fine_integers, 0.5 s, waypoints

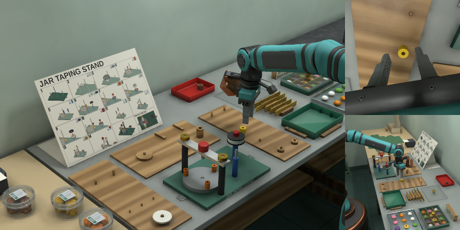R 584 -276 63, 0 0 -100, -20 98 0, 44. Base. Camera -201 1247 997, 52 -71 -48, -81 -59 0
58435,-27599,6312,3218,-31220,-6,4422,0,0,0

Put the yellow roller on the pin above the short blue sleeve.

60077,-27448,1286,3232,-31211,-12,4422,-1,3,-1
